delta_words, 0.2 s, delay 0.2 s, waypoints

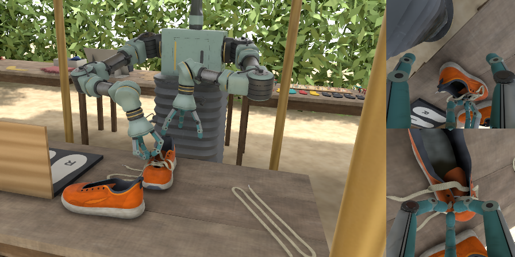R -134 463 1038, 33 94 -8, 44 -23 -87, 13, tips 0 -15 132, 13 7 132, -12 7 132. L -28 407 1181, -7 100 -5, 90 4 -43, 142, tips 0 82 147, 71 -41 147, -71 -41 147. Base. Camera 535, 1 32 95, 100 -5 0

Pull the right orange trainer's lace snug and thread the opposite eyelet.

R left 6 up 8 near 1 tipaway 0 open 1t500500500i501500500m499501500 L left 1 down 1 near 1t500500500i500500500m500500500 B500500500
